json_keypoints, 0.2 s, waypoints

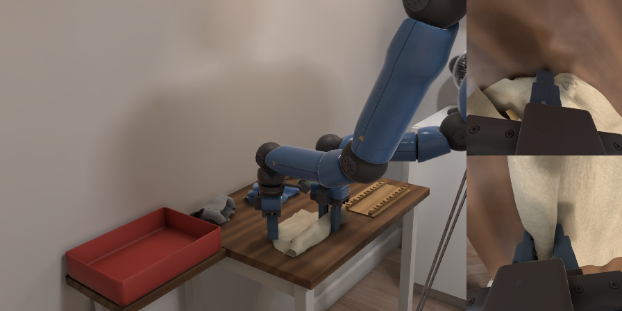R 446 -8 16, 0 0 -100, 100 8 0, 25. L 532 130 14, 0 0 -100, 61 -79 0, 0. Base. Camera -336 1121 702, 67 -66 -33, -71 -70 -5
{"right": {"points": [445.5, -7.6, 135.7, 423.4, -9.7, 15.7, 468.0, -6.3, 15.8]}, "left": {"points": [532.0, 130.3, 134.0, 538.4, 122.0, 14.0, 526.1, 137.8, 13.9]}, "base": [0.0, 0.0, 0.000]}

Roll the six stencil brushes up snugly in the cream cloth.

{"right": {"points": [451.2, -3.4, 135.0, 429.8, -5.4, 14.9, 473.1, -2.0, 15.0]}, "left": {"points": [538.1, 134.9, 131.7, 545.1, 126.6, 11.7, 532.1, 143.3, 11.6]}, "base": [0.1, 0.0, 0.000]}
